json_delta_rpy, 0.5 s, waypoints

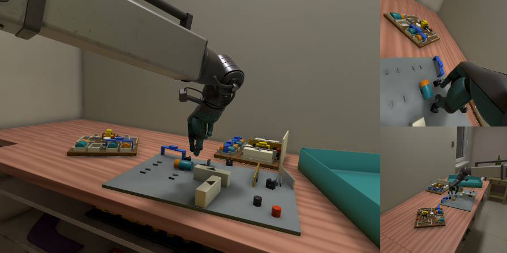R 632 -439 65, -1 3 -100, 94 35 0, 7, tips 16 27 121, 16 61 122, 6 36 86, -8 31 77, -18 32 70. Base. Camera -6 -466 244, 98 7 -18, 8 -99 6

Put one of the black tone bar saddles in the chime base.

{"arm": {"position": {"x": -22.5, "y": -35.5, "z": -2.0}, "rotation": {"roll": -1.4, "pitch": -0.3, "yaw": 0.5}, "grip": 0.12, "thumb": {"thumb_x": -0.2, "thumb_y": -0.8, "thumb_z": 1.0}, "index": {"index_x": -0.5, "index_y": 7.7, "index_z": 1.0}, "middle": {"middle_x": 0.0, "middle_y": 0.0, "middle_z": 1.0}, "ring": {"ring_x": -1.0, "ring_y": 0.2, "ring_z": 0.8}, "little": {"little_x": 0.8, "little_y": 0.3, "little_z": 0.8}}, "base": {"forward": 0.0, "left": -0.1, "turn_left": 0.0}}
